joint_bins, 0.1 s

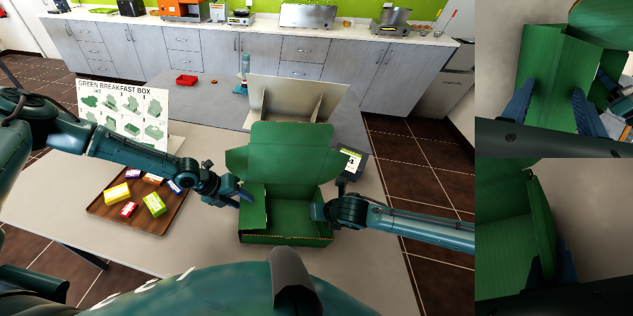R joints 64 44 -103 104 32 -55 74, 479 -173 27, 48 7 -87, 15 -99 1, 9. L joints 87 41 -128 105 81 -9 76, 434 69 82, 21 -65 -73, 11 -72 68, 48. Torso joints 491. Base. Head 12 45. Camera 107 17 601, 69 15 -71, 21 -98 0

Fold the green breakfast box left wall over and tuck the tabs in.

128 128 128 128 128 128 128 0 126 128 132 128 127 124 129 110 128 128 128 128 128 128
